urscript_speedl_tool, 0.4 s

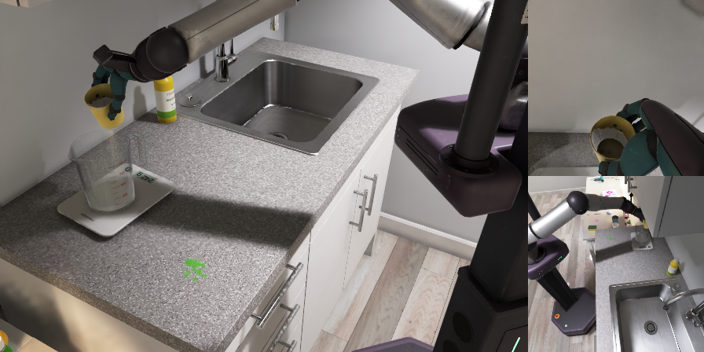R -320 496 936, -43 90 4, -52 -28 80, 54, tips 15 11 125, 21 81 125, 4 80 125, -12 74 122, -28 76 109. Camera 1642, 1 59 81, 100 -1 0

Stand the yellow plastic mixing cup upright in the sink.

speedl(in_tool([-0.127, 0.066, -0.029, 0.22, 0.28, 0.38]), a=5)
rq_move(150)
set_thumb([0.000, 0.000, 0.000])
set_index([0.000, 0.000, 0.000])
set_middle([0.000, 0.000, 0.000])
set_ring([0.000, 0.000, 0.000])
set_little([0.000, 0.000, 0.000])
